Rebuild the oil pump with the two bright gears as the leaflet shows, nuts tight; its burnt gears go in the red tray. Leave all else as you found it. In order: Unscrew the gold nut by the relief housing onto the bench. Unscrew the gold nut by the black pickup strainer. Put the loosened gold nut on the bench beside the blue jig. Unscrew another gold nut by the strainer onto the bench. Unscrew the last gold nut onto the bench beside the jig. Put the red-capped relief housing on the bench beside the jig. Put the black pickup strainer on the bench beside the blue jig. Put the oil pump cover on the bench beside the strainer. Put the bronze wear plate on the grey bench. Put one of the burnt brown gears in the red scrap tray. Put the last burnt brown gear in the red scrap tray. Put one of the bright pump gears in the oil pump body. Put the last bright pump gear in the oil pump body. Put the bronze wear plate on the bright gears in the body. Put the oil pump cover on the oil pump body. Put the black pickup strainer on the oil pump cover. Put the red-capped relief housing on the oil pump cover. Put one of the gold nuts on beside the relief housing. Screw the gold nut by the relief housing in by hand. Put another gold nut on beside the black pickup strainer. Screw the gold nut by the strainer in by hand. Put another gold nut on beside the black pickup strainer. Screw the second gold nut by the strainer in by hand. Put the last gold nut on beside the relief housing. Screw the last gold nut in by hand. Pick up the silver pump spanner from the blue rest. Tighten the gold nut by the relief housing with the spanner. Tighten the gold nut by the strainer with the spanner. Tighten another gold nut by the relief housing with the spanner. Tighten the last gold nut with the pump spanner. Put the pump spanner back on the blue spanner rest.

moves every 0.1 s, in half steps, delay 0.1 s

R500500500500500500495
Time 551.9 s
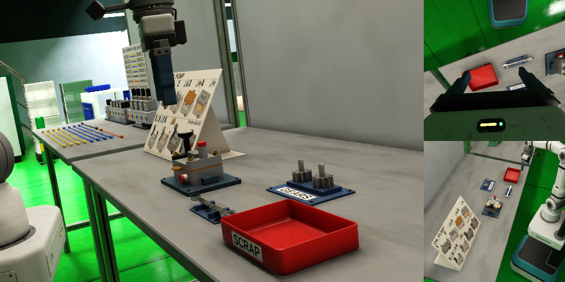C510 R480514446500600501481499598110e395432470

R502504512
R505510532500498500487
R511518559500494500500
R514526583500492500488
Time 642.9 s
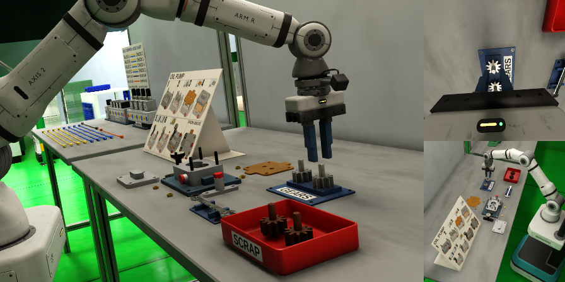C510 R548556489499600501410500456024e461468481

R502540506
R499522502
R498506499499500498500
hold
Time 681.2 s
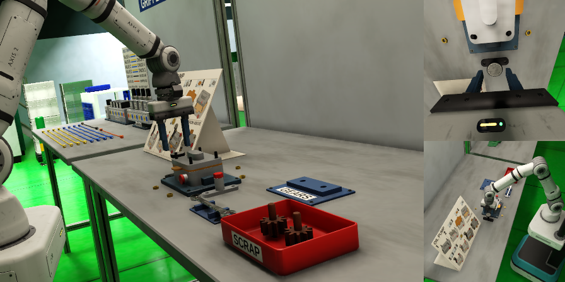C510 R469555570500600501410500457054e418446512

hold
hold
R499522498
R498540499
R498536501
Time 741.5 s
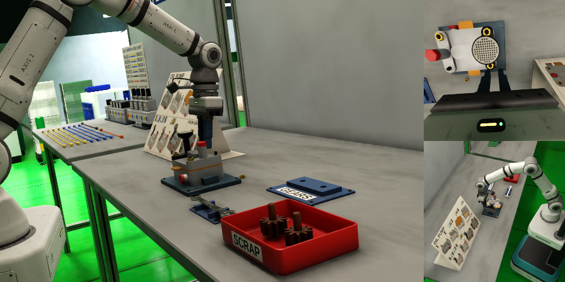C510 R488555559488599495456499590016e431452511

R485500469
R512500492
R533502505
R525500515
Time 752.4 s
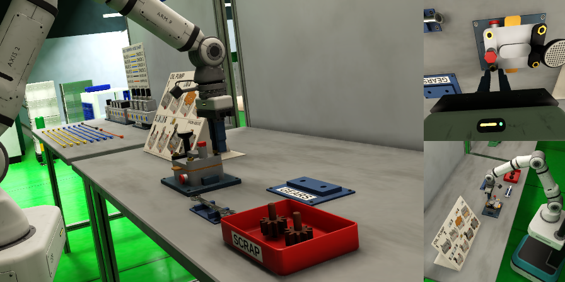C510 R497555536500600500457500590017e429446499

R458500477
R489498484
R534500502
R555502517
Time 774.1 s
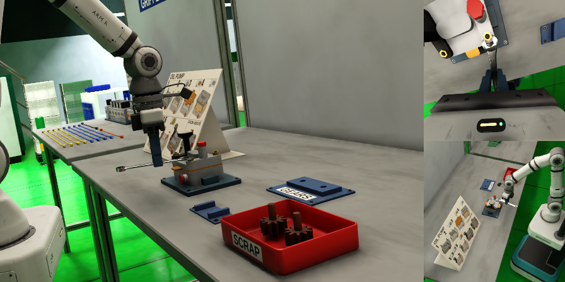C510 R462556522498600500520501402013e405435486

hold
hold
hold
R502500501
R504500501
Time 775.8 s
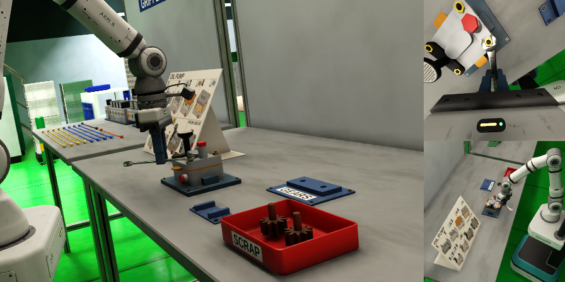C510 R464556530499600500476499403013e408436491

R508500527502542499500
R510500526502542499500
R512500526502542499500
R514500527502544499500
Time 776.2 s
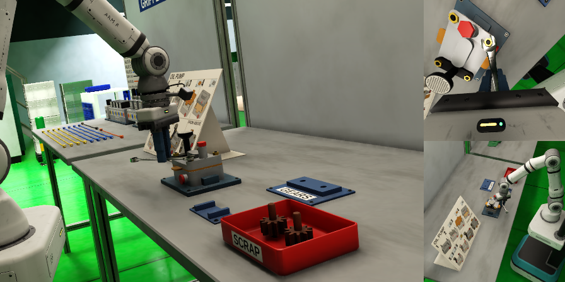C510 R465556535499600499451499413013e410437493

R516500526502544499500
R518500526504544499500
R521502523504544499500
R521502521503542497500
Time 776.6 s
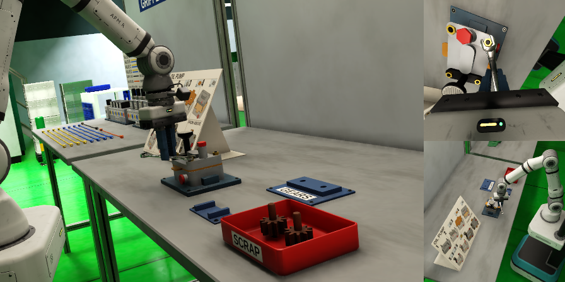C510 R467556538498600500429498430013e412438496

R517502516501530498500
hold
hold
hold
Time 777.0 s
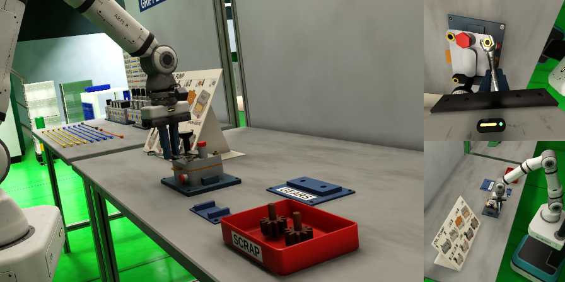C510 R468556539498600499422498438014e413439496

R508502506503502497500
R505502503503496497500
R500500500504488499500
R494500495502482499500
R487500498500484500500
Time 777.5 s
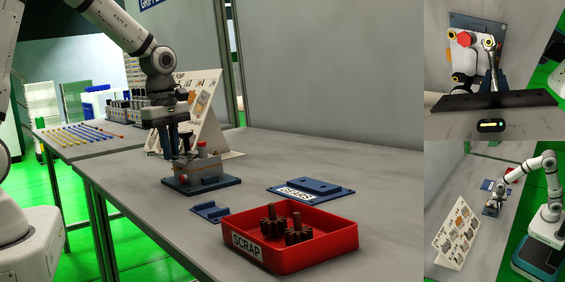C510 R468556539499600501426500433013e412438495

R480498504500490500500
R481498508
R487496506500498500500
R493480504500496500500
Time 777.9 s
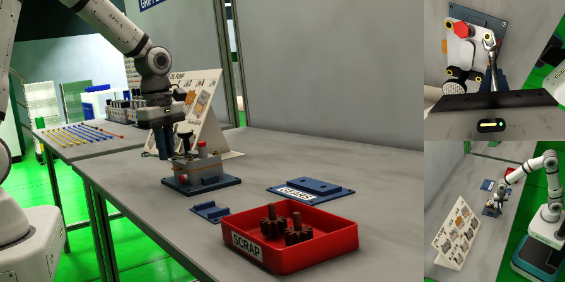C510 R465556540499600501431500428013e410438495

R492466502500488500500
R483468499500460500500
R474480497500434500500
R468492497500418500500
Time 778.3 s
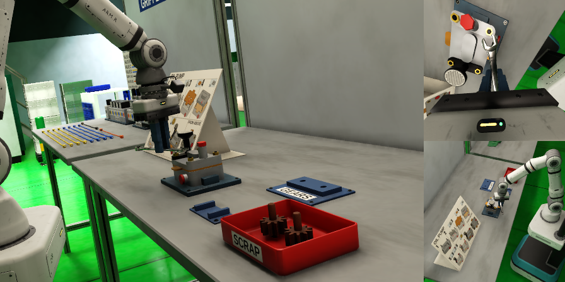C510 R462550540499600501447500415013e405436492

R466498498500410500500
R463500496500408500500
R464502498500412500500
R472516498500434500500
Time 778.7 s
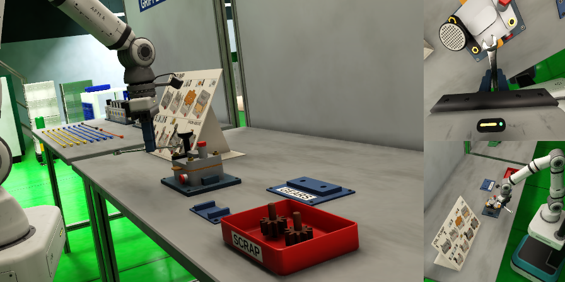C510 R454550539499600500510500400013e401434490

R485530498500458500500
R494528500501480502500
R498516501
R499508498
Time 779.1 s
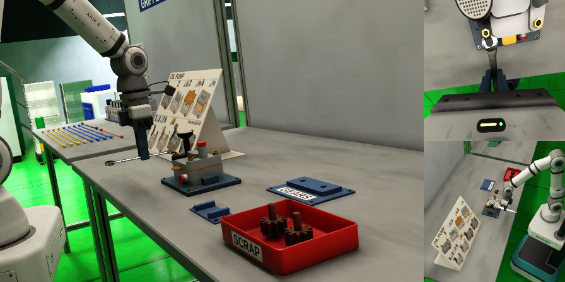C510 R451555539499600500536501407013e402435492

hold
hold
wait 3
R502498501
R503498503
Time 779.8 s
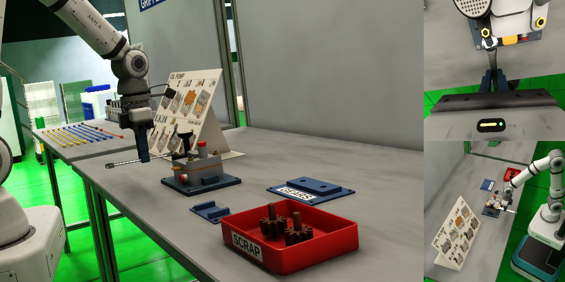C510 R451556539499600500536501407013e403435492

R501500504
R500500506499502498500
R498500509499508498500
R496500514500518500500
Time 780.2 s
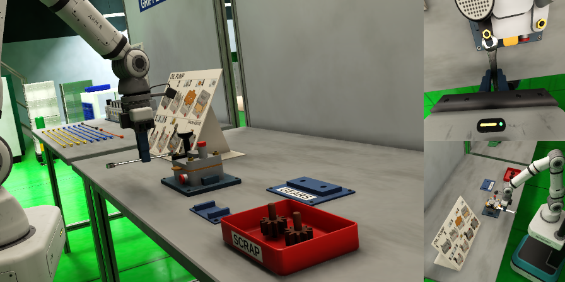C510 R452556540499600500535500406013e403435493

R496498520501526502500
R497498524501530502500
R497498524502530499500
R499500517502524499500
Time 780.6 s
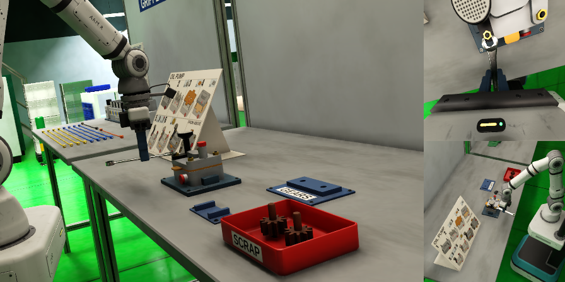C510 R451555544499600500515500401013e404436495

R501500510502514499500
hold
R502498501
R502498499
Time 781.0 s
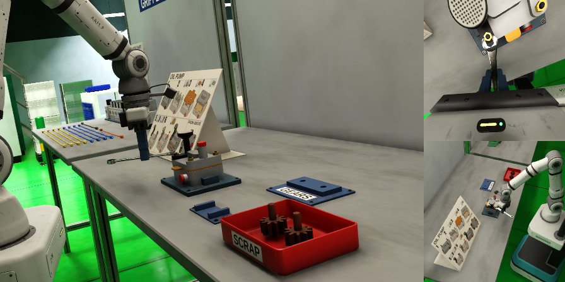C510 R451556546499600501506501400013e404436495

hold
hold
R502500499
R504500501
R507500502
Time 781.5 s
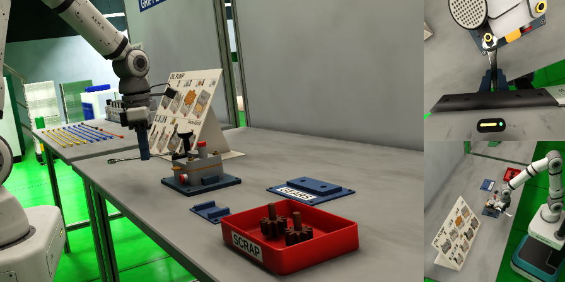C510 R452556546499600501506501400013e404436495

R509500502498502501500
R507500502
R505500503500504500500
R502500508502516499500
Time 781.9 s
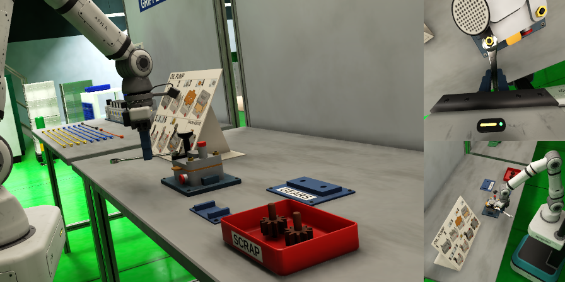C510 R453556547499600500506500400013e406437496

R501500516500530500500
R502500520500536500500
R504500520500538500500
R506500521500538500500
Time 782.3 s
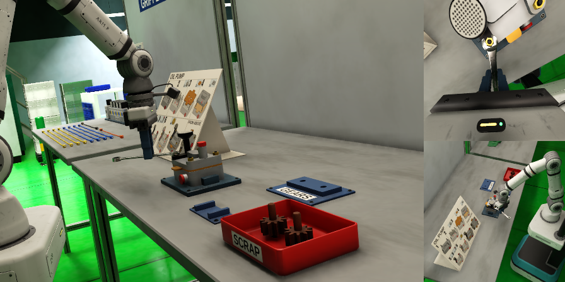C510 R453556550499600500485500401013e407437499

R506500521500538500500
R508500521500538500500
R510500520500538500500
R512500519500538500500
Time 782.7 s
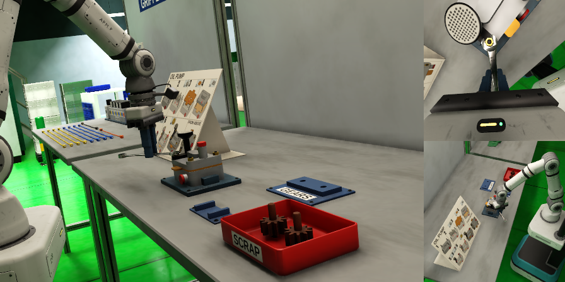C510 R454556555499600500459500409013e408439501

R512500519500538500500
R514500519500540500500
R516500518502540499500
R518500518502540499500
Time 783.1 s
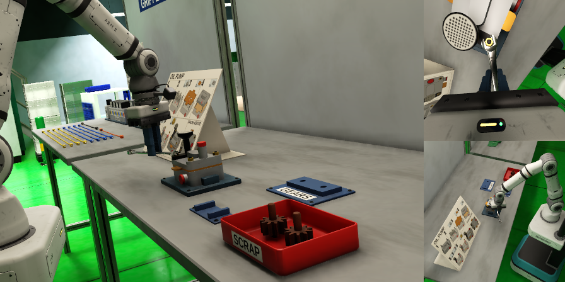C510 R456556559499600500436499423013e410440504

R519500515502540499500
R521502515500540500500
R521502515500540500500
R522502512501540498500
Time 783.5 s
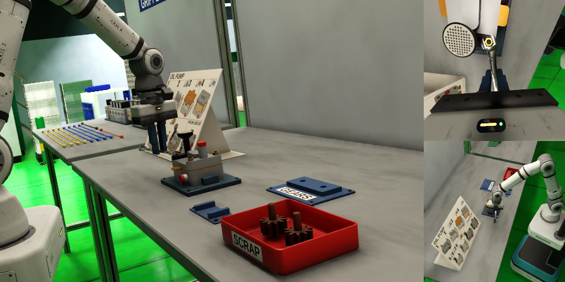C510 R459556562498600500418499443013e412442507

R524500512501540498500
R526500509502542499500
R528500508502542499500
R527502507499542498500
